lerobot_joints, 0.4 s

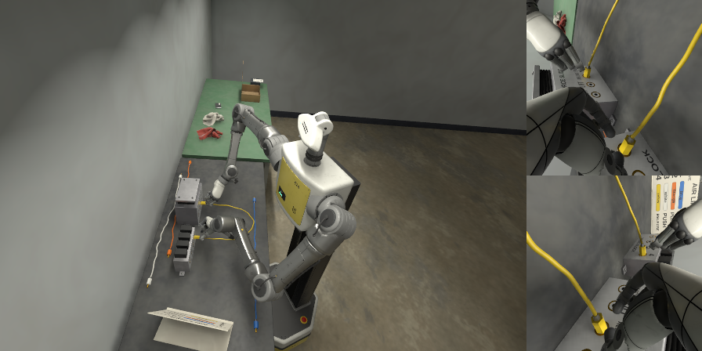R joints -1 91 -68 115 -68 -29 70, 365 -451 944, 59 -42 -69, 43 89 -18, 11, tips 17 33 122, 19 71 123, 7 48 68, -11 46 61. L joints 37 7 -78 100 13 -57 -29, 465 -216 950, 65 -9 -75, 34 93 18, 11, tips 17 -33 121, 18 -72 122, 7 -48 70, -11 -46 61. Torso joints 914. Base. Camera 642 624 2108, -39 -65 -65, -90 43 10
{"right_j1.pos": -0.7, "right_j2.pos": 90.8, "right_j3.pos": -68.3, "right_j4.pos": 115.1, "right_j5.pos": -67.7, "right_j6.pos": -28.9, "right_j7.pos": 70.4, "right_grip.pos": 10, "right_thumb_x.pos": 16.7, "right_thumb_y.pos": 32.8, "right_thumb_z.pos": 122.2, "right_index_x.pos": 18.5, "right_index_y.pos": 70.9, "right_index_z.pos": 123.1, "right_middle_x.pos": 6.8, "right_middle_y.pos": 48.4, "right_middle_z.pos": 67.9, "right_ring_x.pos": -10.8, "right_ring_y.pos": 45.8, "right_ring_z.pos": 61.0, "left_j1.pos": 37.1, "left_j2.pos": 7.0, "left_j3.pos": -78.0, "left_j4.pos": 99.9, "left_j5.pos": 12.5, "left_j6.pos": -57.2, "left_j7.pos": -28.6, "left_grip.pos": 11, "left_thumb_x.pos": 16.8, "left_thumb_y.pos": -32.9, "left_thumb_z.pos": 121.4, "left_index_x.pos": 18.2, "left_index_y.pos": -71.9, "left_index_z.pos": 122.5, "left_middle_x.pos": 7.0, "left_middle_y.pos": -48.2, "left_middle_z.pos": 69.6, "left_ring_x.pos": -10.7, "left_ring_y.pos": -45.6, "left_ring_z.pos": 61.5, "t1.pos": 914.2, "forward.pos": 0.0, "left.pos": 0.0, "turn_left.pos": 0.0}

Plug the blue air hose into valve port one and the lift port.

{"right_j1.pos": -5.8, "right_j2.pos": 90.3, "right_j3.pos": -70.8, "right_j4.pos": 125.5, "right_j5.pos": -55.4, "right_j6.pos": -47.0, "right_j7.pos": 61.3, "right_grip.pos": 19, "right_thumb_x.pos": 15.9, "right_thumb_y.pos": 26.0, "right_thumb_z.pos": 122.2, "right_index_x.pos": 17.6, "right_index_y.pos": 76.1, "right_index_z.pos": 123.1, "right_middle_x.pos": 6.8, "right_middle_y.pos": 47.3, "right_middle_z.pos": 79.4, "right_ring_x.pos": -10.7, "right_ring_y.pos": 43.1, "right_ring_z.pos": 70.9, "left_j1.pos": 26.4, "left_j2.pos": 10.7, "left_j3.pos": -76.5, "left_j4.pos": 110.6, "left_j5.pos": -5.4, "left_j6.pos": -68.9, "left_j7.pos": -17.7, "left_grip.pos": 19, "left_thumb_x.pos": 16.1, "left_thumb_y.pos": -25.8, "left_thumb_z.pos": 122.4, "left_index_x.pos": 17.5, "left_index_y.pos": -77.0, "left_index_z.pos": 123.4, "left_middle_x.pos": 7.0, "left_middle_y.pos": -47.0, "left_middle_z.pos": 79.6, "left_ring_x.pos": -10.7, "left_ring_y.pos": -44.0, "left_ring_z.pos": 70.3, "t1.pos": 914.1, "forward.pos": 0.1, "left.pos": 0.0, "turn_left.pos": 0.0}
